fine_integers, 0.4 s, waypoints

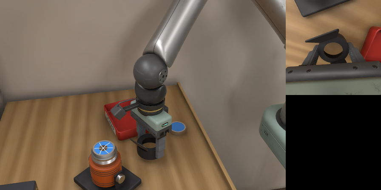R 493 5 42, 0 0 -100, 44 -90 0, 68. Camera 600 577 591, -13 -82 -56, -99 16 -1
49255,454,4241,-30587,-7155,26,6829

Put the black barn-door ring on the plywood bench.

49155,442,1880,-30633,-6946,30,5830
